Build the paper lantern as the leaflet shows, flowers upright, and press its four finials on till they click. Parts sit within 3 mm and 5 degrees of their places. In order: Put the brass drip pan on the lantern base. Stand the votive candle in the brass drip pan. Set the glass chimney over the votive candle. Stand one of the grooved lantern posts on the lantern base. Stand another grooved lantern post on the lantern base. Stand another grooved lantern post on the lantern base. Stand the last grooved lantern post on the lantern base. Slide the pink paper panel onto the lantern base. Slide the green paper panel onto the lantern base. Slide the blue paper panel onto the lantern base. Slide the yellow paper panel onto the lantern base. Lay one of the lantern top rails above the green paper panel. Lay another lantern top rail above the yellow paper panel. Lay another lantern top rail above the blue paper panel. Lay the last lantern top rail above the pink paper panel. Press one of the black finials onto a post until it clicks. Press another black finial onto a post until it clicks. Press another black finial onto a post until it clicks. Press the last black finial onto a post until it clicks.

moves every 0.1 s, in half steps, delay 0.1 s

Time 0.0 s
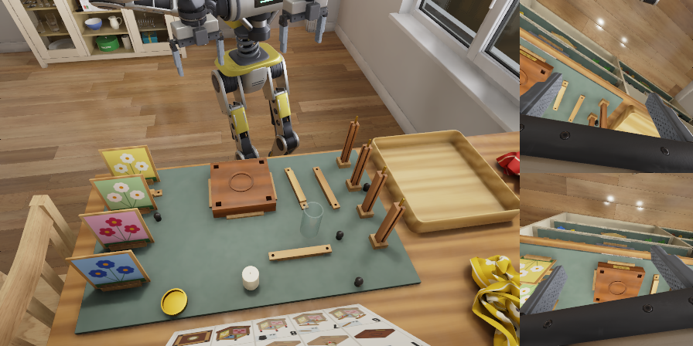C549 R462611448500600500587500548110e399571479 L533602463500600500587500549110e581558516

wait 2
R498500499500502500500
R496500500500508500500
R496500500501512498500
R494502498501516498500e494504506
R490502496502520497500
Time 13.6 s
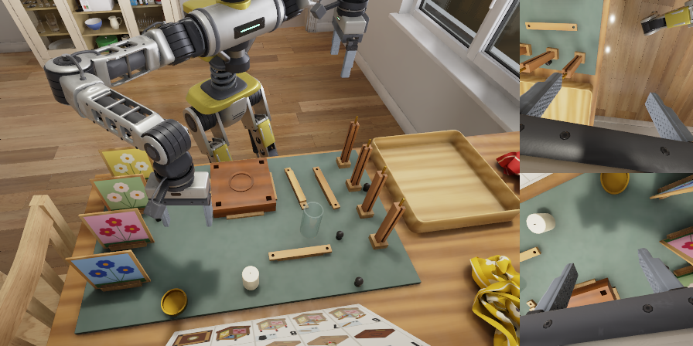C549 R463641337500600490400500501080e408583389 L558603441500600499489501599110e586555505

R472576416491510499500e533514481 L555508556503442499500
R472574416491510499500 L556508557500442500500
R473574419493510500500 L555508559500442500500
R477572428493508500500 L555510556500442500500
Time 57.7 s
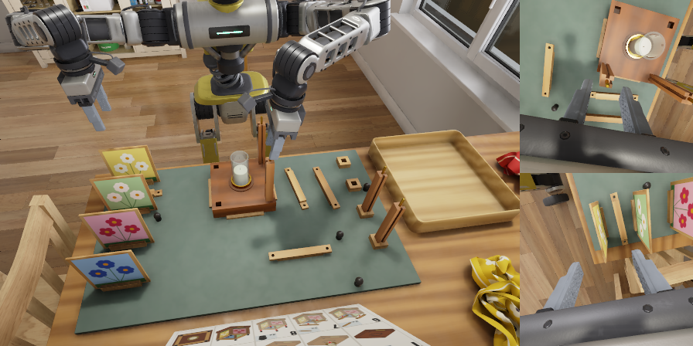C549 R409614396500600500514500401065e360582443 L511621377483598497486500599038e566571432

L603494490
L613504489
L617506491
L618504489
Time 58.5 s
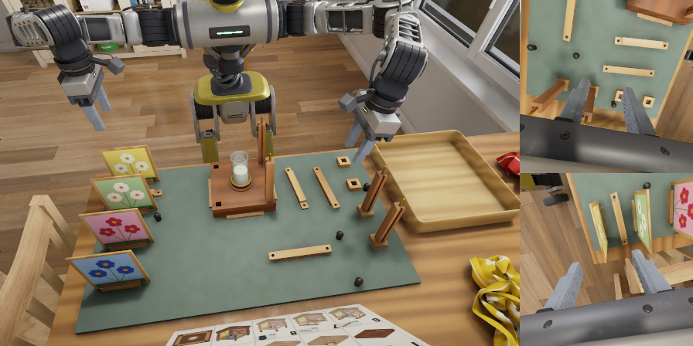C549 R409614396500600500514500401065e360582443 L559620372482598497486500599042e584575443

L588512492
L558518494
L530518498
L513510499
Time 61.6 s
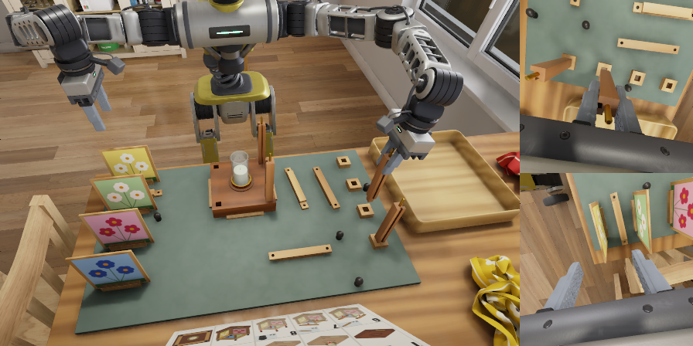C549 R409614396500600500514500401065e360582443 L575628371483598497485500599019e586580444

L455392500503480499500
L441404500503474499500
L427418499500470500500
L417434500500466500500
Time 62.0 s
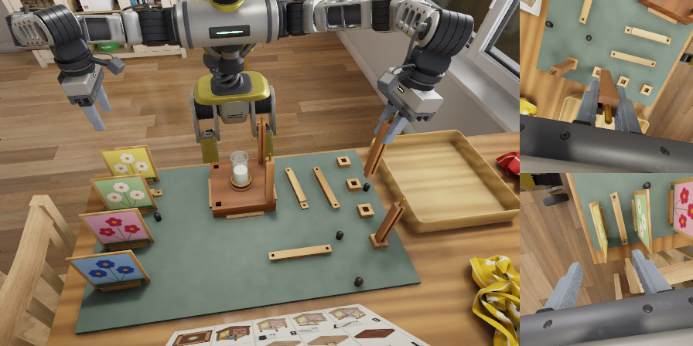C549 R409614396500600500514500401065e360582443 L566605371484599495470499596019e580569443

L412448501500462500500
L407462501500458500500e467466496
L406472500499458502500e464466496
L404482499499456502500
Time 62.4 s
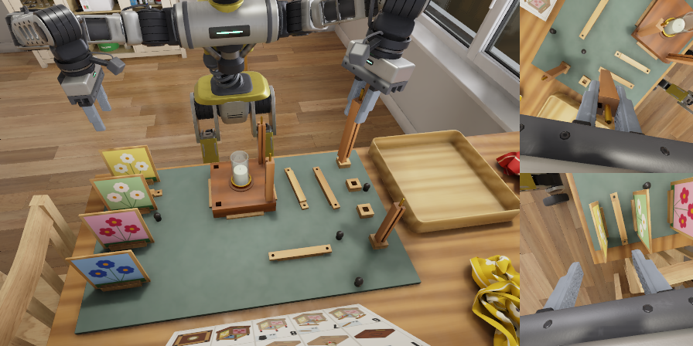C549 R409614396500600500514500401065e360582443 L547593371486599491445500584019e573562442

L403486500500456500500
L403490500500456500500
L403492500500456500500
L403494500500456500500
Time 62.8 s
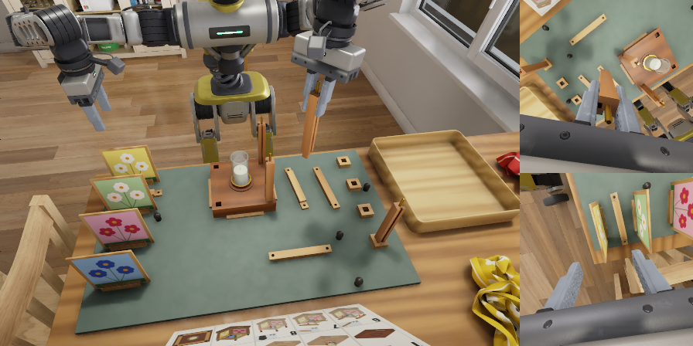C549 R409614396500600500514500401065e360582443 L526589371490599486421500561019e564556439

L403498500499456502500
L403506500499458502500
L405516501500458500500
L406532502500458500500
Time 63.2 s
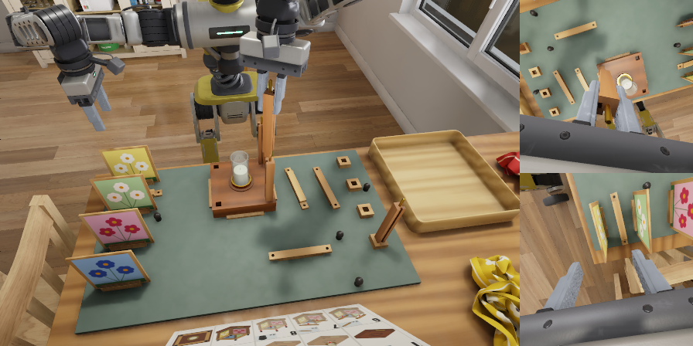C549 R409614396500600500514500401065e360582443 L505589371494598484406500533019e549553436

L412546501500460500500
L419562501500462500500
L429578500499466502500e447520486
L442596501499474502500e462526485
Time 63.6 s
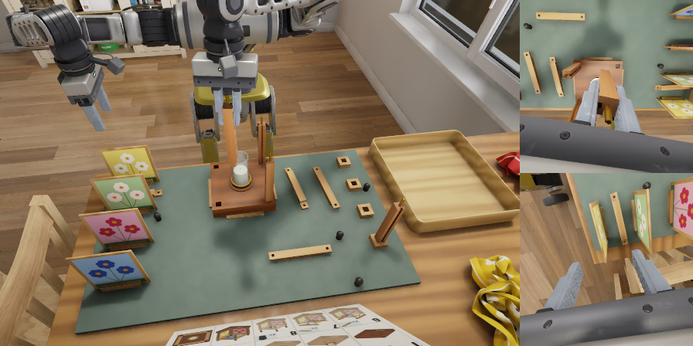C549 R409614396500600500514500401065e360582443 L485599371500599483400500503019e534555432

L457606501500482500500e473534483
L474610500500488500500
L484602499500492500500
L492578502
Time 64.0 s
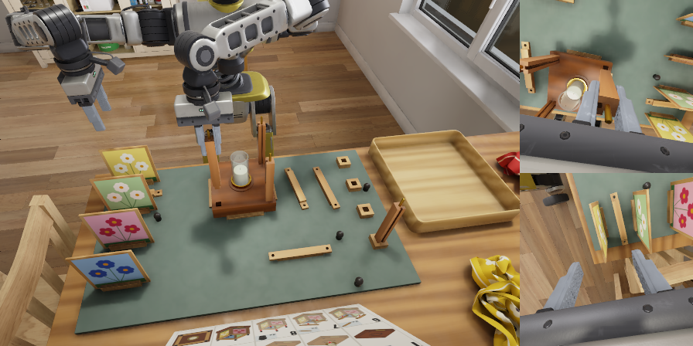C549 R409614396500600500514500401065e360582443 L476621371502598483401500488019e528562429

L497548501
L500522500
hold
hold
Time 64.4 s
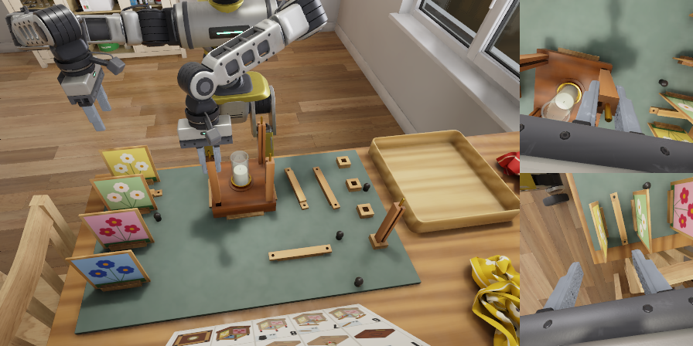C549 R409614396500600500514500401065e360582443 L474633371503599483401500486019e527567427

hold
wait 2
L500504500
L500508500
L502510501
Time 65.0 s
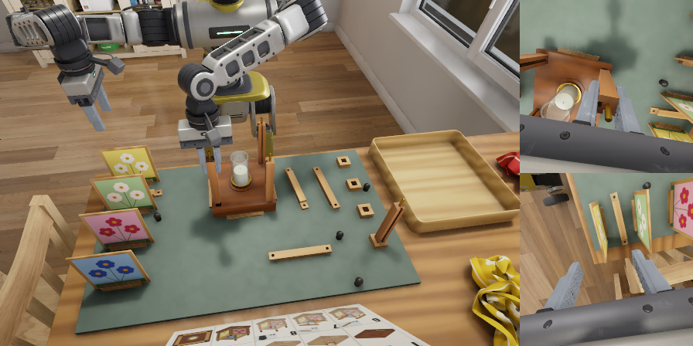C549 R409614396500600500514500401065e360582443 L474634371503599483401500486019e527567427

L500510500
L500510500
L500508500
L500508500
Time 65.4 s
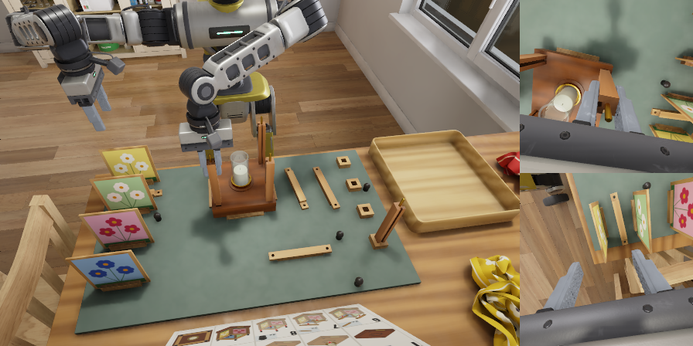C549 R409614396500600500514500401065e360582443 L474636371503599483401500486019e527568426

L500510500
L500510500
L500510500
L500510500
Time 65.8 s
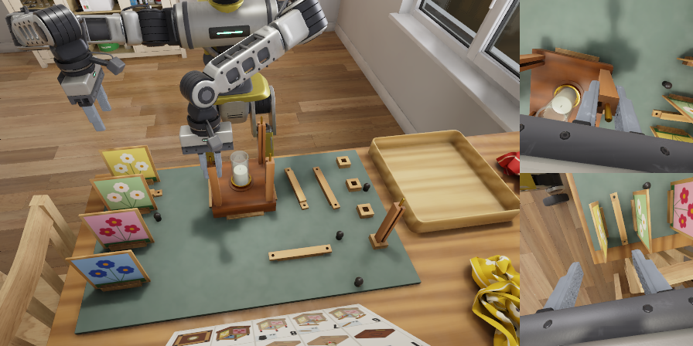C549 R409614396500600500514500401065e360582443 L474638371503598483401500486019e527569426

L500510500
L500508500
L500508500
hold
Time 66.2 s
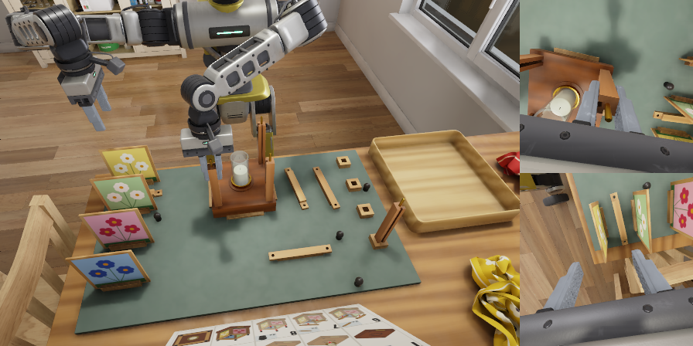C549 R409614396500600500514500401065e360582443 L474640371503599483401500486019e527570425

L500502500
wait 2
R502494485501500498465 L500502500499500502517
R506492468
R510508443500500496500
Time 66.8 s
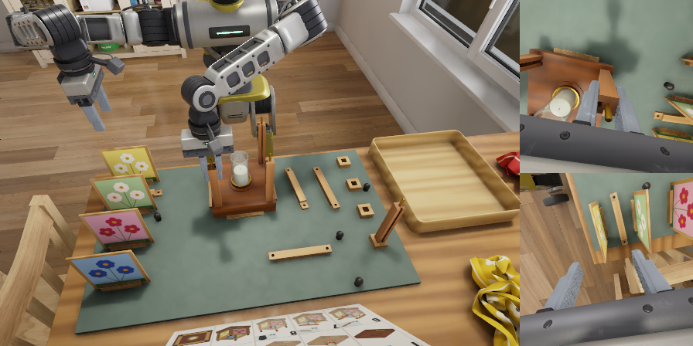C549 R409613395501600500514500401054e360582443 L474640371502598482401500486023e528570425

R513528419501500491500 L500496500
R516542404500500488500 L500480500
R517546395500500488500 L500456500
R518548393499500490500 L500426500
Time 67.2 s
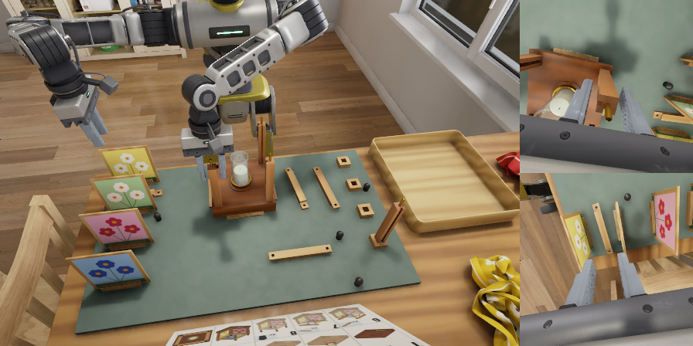C549 R412618379506600502514501401030e366581434 L474639371502598482401500486036e528569426

R518548396499500490500e559504440 L503408499
R516548399499500490500 L523420493498500499500
R515546408499500490500 L550448489498500499506
R511542434 L585476478498500499500
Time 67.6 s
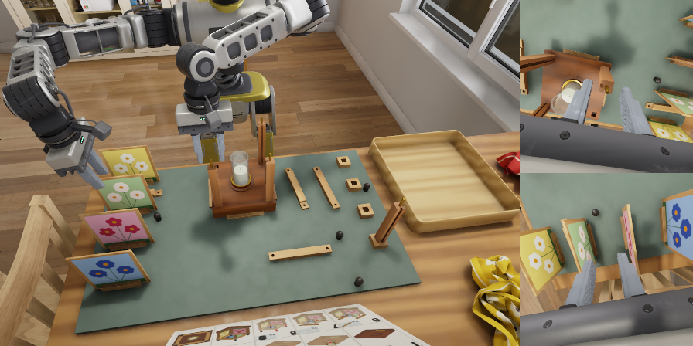C549 R416628357514599503514501401030e379583421 L476622371502598482401500486036e529562429

R507534462499500497500 L612492472496500500500
R502518485 L625500470494500498500
R500506496 L627502471494500498500e584494517
L625504470494500498500
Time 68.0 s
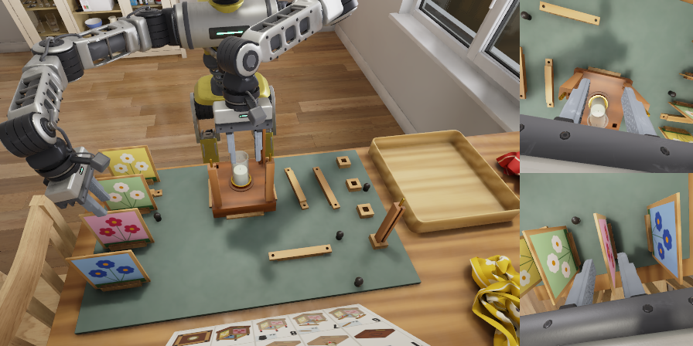C549 R418635347517598503514501401030e388586414 L499619365503598479401500486042e545560430

L626502468494500498500
L626504468494500498500
L626502468494498498500
L626502468494500498500
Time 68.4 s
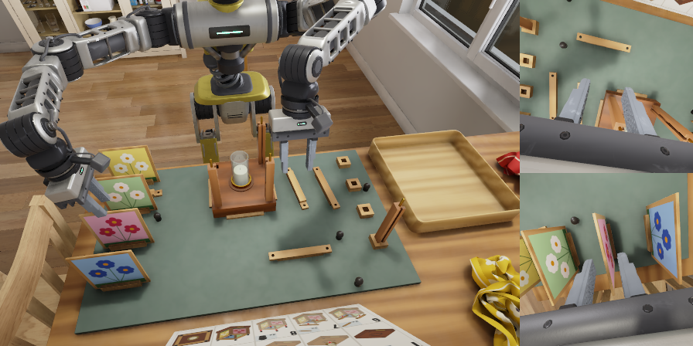C549 R418635347517598503514500401030e388586414 L526619359503597474401500487042e561562435

L626504468496500500500
L628504470494500498500
L625502470494500498500
L622502471494500498500
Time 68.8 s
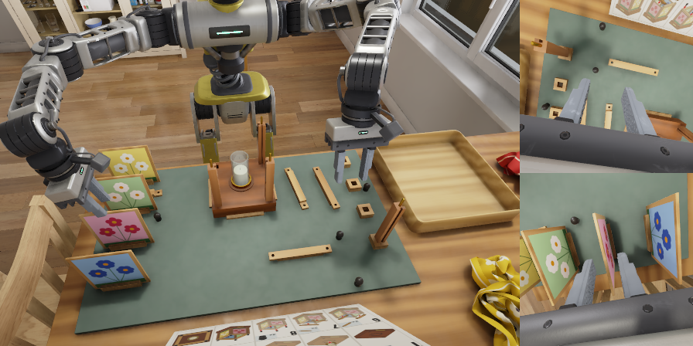C549 R418635347517598503514500401030e388586414 L554620352504595470401500487042e572567438

L615506471494500498500
L585514478
L551520487
R500500500 L521514492498500499500
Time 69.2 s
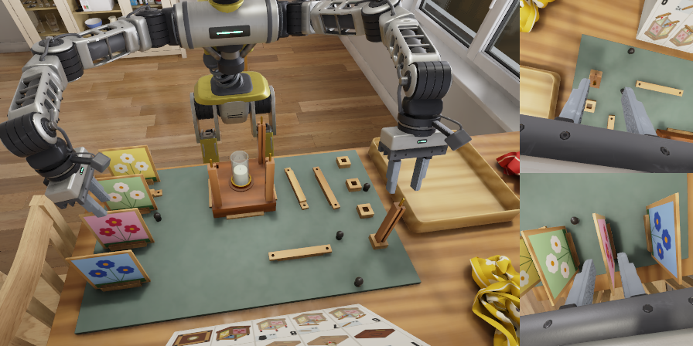C549 R418635347517598503514500401030e388586414 L577622347504594467401500487042e575574437

hold
hold
hold
L500518500
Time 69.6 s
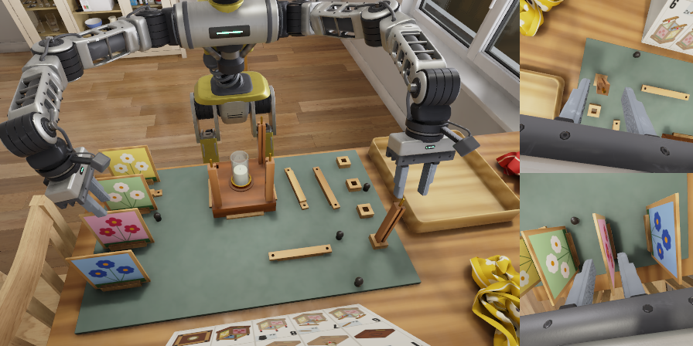C549 R418635347517598503514500401030e388586414 L580624346505594466401500487042e575575436

L500540500
L500560500e508516503
L500572500
L500570500
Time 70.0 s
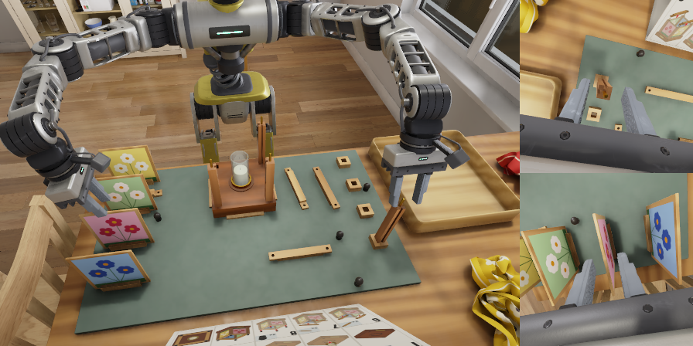C549 R418635347517598503514500401030e388586414 L580633346505594466401500487042e576578436

L500562500
L500544500
L499528502
L500512500
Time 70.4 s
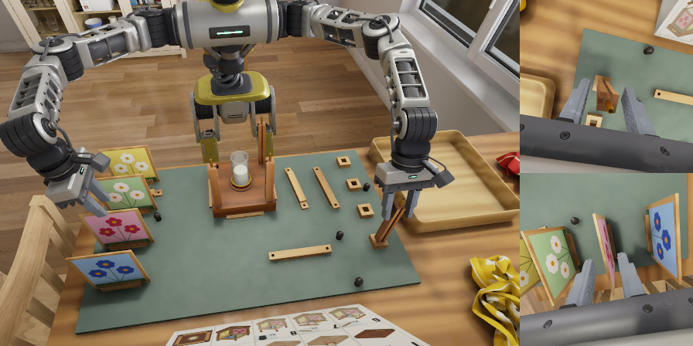C549 R418635347517598503514500401030e388586414 L580645346505594466401500487042e578583436

L500504500
hold
L498498499498500499460
L500498500498500499460
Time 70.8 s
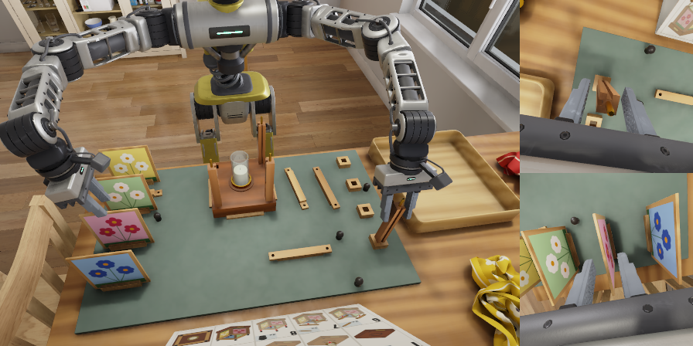C549 R418635347517598503514500401030e388586414 L580646346505594466401500487042e578584436

L500500500500500500460
L500500500500500500481
hold
hold
hold
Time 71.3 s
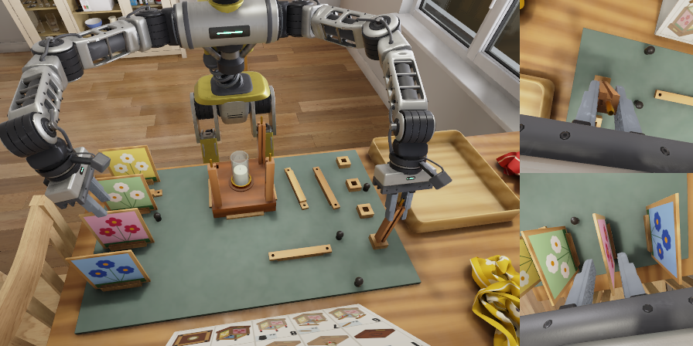C549 R418635347517598503514500401030e388586414 L580646346505594466401500487020e578583436

hold
L500484500
L500464500
L499442502
L495426504
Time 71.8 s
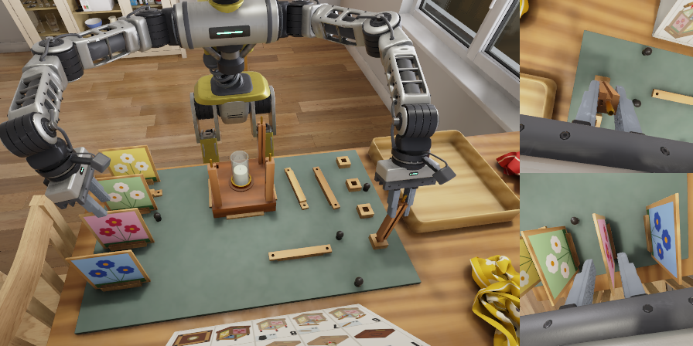C549 R418635347517598503514500401030e388586414 L580641346505594466401500487020e578582436

L479408511
L458398521502500501500
L434406537
L416424547e503438533
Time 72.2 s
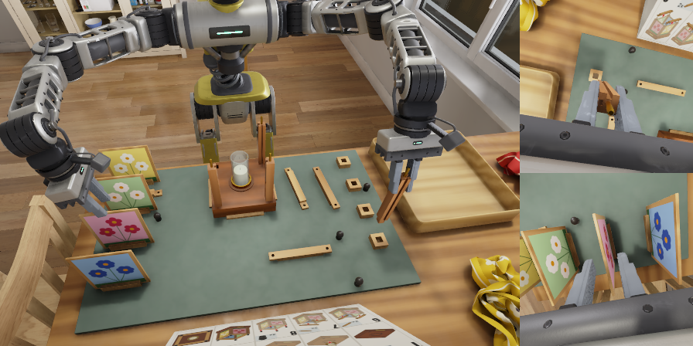C549 R418635347517598503514500401030e388586414 L574621349505594466401500487020e578573439

L406442552e499442532
L398454556
L395460557
L394460556
